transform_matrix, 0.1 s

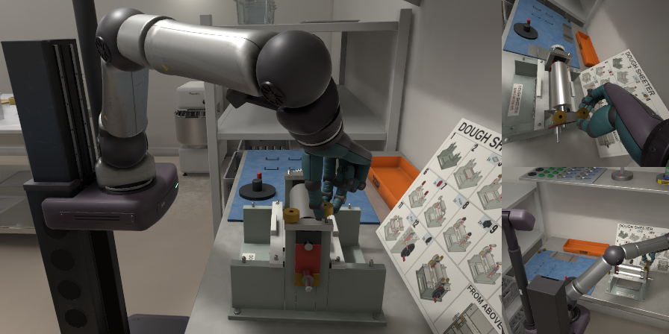R 511 -341 196, 0 1 -100, 56 83 1, 17, tips 14 31 124, 24 63 125, 6 63 125, -10 43 56, -22 41 51. Base. Camera 450 -843 439, -9 94 -34, 100 8 -2
matrix: -0.828 0.561 0.000 0.511 0.561 0.828 0.014 -0.341 0.008 0.011 -1.000 0.196; gripper: 0.017; thumb: 0.014 0.031 0.124; index: 0.024 0.063 0.125; middle: 0.006 0.063 0.125; ring: -0.010 0.043 0.056; little: -0.022 0.041 0.051
base: 0.000 0.000 0.000

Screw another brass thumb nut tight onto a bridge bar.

matrix: -0.828 0.561 0.001 0.510 0.561 0.828 0.017 -0.341 0.009 0.014 -1.000 0.189; gripper: 0.002; thumb: 0.016 0.040 0.121; index: 0.023 0.056 0.124; middle: 0.006 0.061 0.124; little: -0.021 0.041 0.051
